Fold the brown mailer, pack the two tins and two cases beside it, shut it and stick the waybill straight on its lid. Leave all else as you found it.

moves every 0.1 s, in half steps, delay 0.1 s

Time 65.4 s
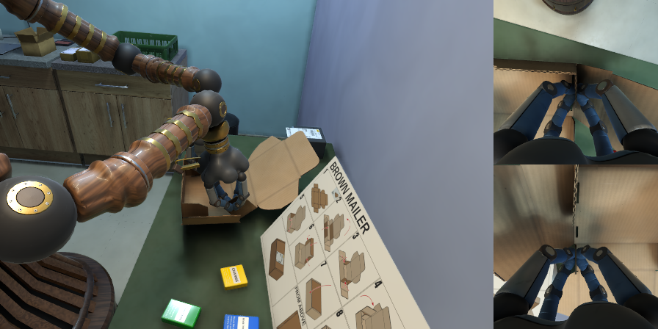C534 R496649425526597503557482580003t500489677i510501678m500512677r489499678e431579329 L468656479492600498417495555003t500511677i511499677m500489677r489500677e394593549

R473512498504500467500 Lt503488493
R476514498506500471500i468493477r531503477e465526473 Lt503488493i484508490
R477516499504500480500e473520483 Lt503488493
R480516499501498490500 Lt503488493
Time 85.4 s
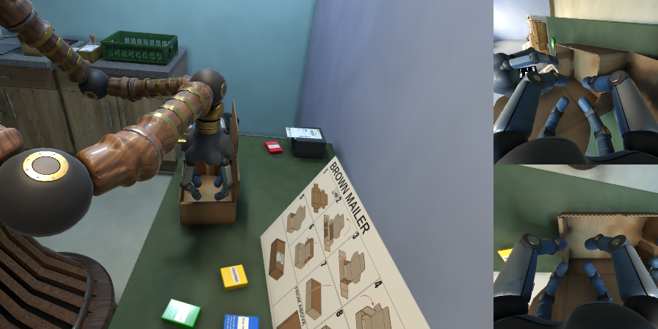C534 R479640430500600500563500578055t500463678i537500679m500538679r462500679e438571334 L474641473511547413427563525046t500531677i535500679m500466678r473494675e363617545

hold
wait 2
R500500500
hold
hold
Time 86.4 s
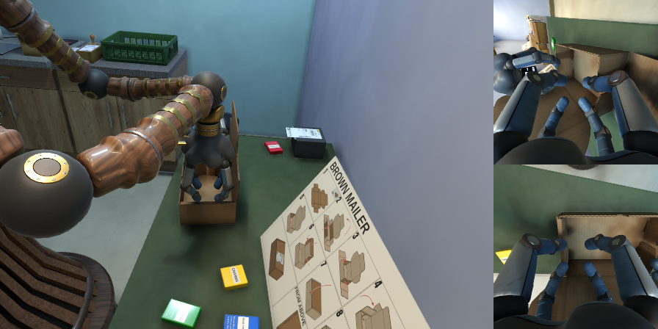C534 R480642430500600500563500578055t500463678i537500679m500538679r463500678e438571335 L474641473511547413427563525046t500531677i535500679m500466678r473495676e363617545

R498524499500500500500t500499501
R498532499
R498532499r497500502
Rt500497502r497499502
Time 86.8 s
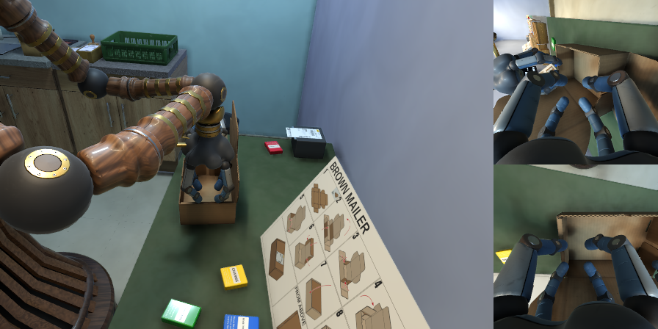C534 R480643430500600498563501577053t500465677i537500679m500538679r464501677e438571336 L474641473511547413427564525046t500531677i535500679m500466678r471494676e363617544

Rt500496503
R498528499t500495503r496498503
R500522497
R500514497r495498503
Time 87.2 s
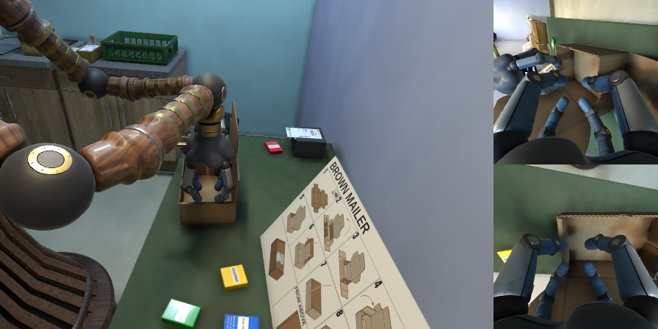C534 R480643430500600497563502577053t500465677i537500679m500538679r464501677e439570337 L474641473511547413427564525046t500531677i535500679m500466678r472494676e363617545

R498512496t500495503
R497514497t500495503r494499503
hold
Rt500494503
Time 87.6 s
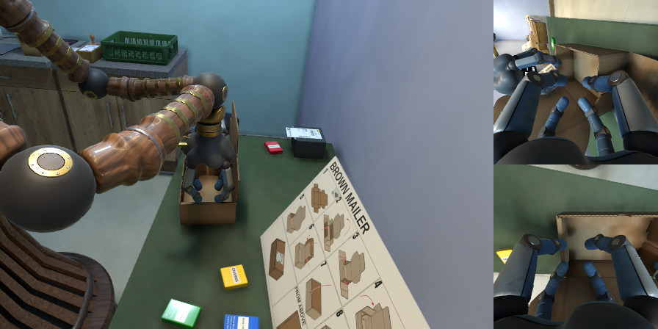C534 R480643430500600498563502578054t500464678i537500679m500538679r464500678e438571336 L474641473511547413427563525046t500531677i535500679m500466678r473494675e363617545

Rr493499503
L498504496
Rr492500503 L498498496
Rt500493503 L497490495
L498484493
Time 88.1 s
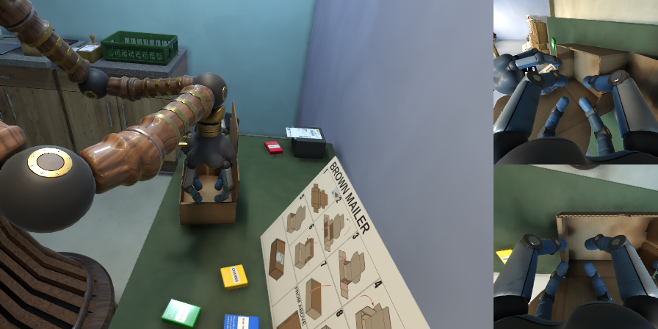C534 R480643430500600498563502578055t500463679i537500679m500538679r464499679e438571336 L474640473511547413427563525049t500534678i535500679m500466678r471496676e363617545

Rr491500503 L498476499500500503500t500499501i497500500m500501501r498503502
L492458522506500502500t500497501i495500500m500503501r502501501e508480530
L487442549514500502500t500496501i495500500m500504501r503501501
Rt500493502r491501503 L485452574526502503500t500498499i497500499m500503499r502500499
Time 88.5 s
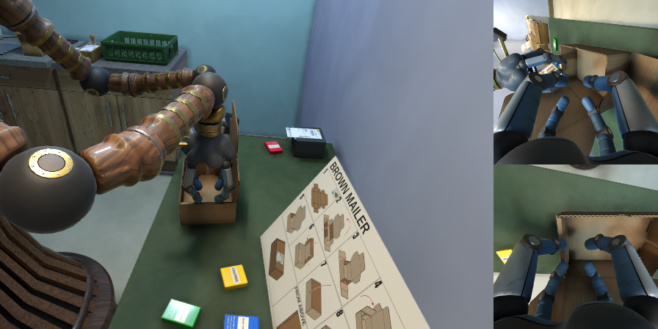C534 R480643430500600498563502578055t500463679i537500679m500538679r464499679e438571336 L473633476510550414426561527046t500532679i532500679m500467679r467500679e363615547

Rr490501503 L488472589533502504500t500492497i489500495m500511495r511500496
Rt500492502 L490484596533502504500t500498499i497500499m500503499r503500499
L490488596529502503500t500495499i493500498m500507498r507500498e508448556
L493498599t500494497i491500496m500509496r509500496
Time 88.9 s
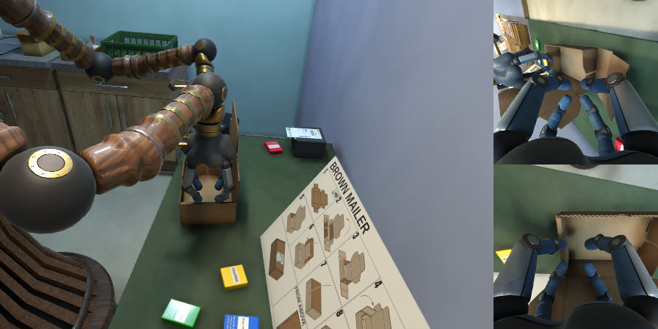C534 R480643430500600498563501578056t500462678i537500679m500538679r463499678e438571336 L470628499508571430425551542033t500527677i525500677m500474677r474500677e364604563

Rt500493503r490502504 L496510601497500500500t500503502i505500502m500496502r496500502
L496528596480500499500r493500503
Rr489502504 L499546585470500498500t500506503i509500504r492500504
L500572550474500499500e500512487
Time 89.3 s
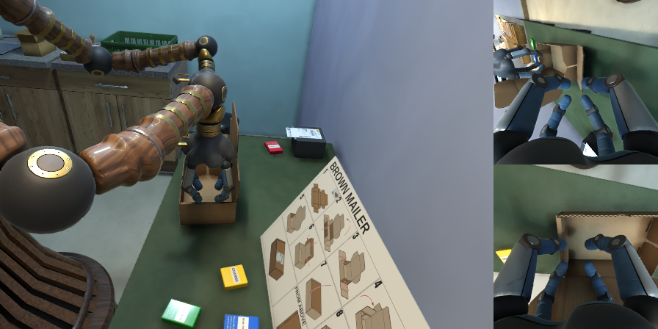C534 R480643430500600498563501578055t500463678i537500679m500538679r463499679e438571336 L470633520509561422425556536038t500529679i529500678m500471678r471500678e361604565

Rt500492503r489503504 L501590511483500499500e505516478
L502584478488500498500
L503564459491500498500
L505532441493500499500
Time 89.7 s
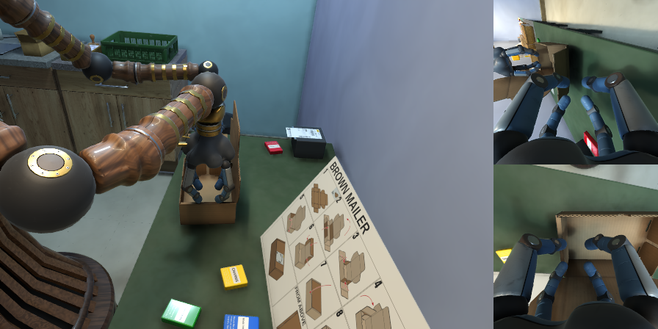C534 R480643430500600498563501578056t500462679i537500679m500538679r462499679e438571336 L470649520509552415426560529040t500530679i529500679m500471679r470500679e361607560

L505504431493498499500
Rr489503503 L505486429491498498500e502516478
Rr489504503 L504478433488500498500
L506474437488500498500
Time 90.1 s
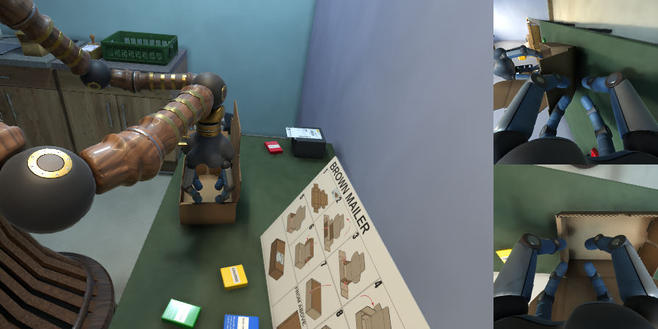C534 R480643430500600498563501578056t500462679i537500679m500538679r462500679e438571336 L472649504509545411426563524040t500530679i529500679m500470679r470500679e361612553

L504472436487500500500
Rr491503504 L505474434487500500500
L505482434490500499500
L504490439498500499500e506508484
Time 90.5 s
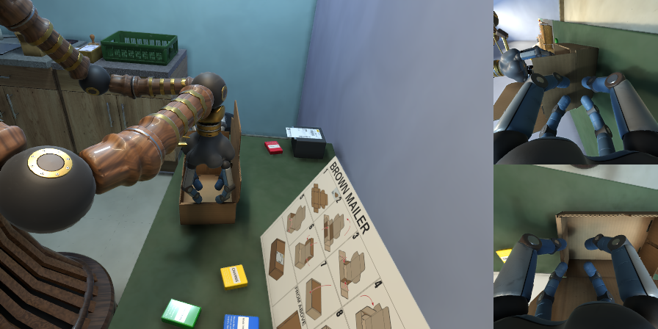C534 R480643430500600498563501578056t500462679i537500679m500538679r461500679e438571336 L473644490509537408427565519040t500530679i529500679m500471679r470500679e362616547

L502496447504500498500e505504491
Rr491504503 L502498470
Rt500493503r492504503
L498500496m501499501
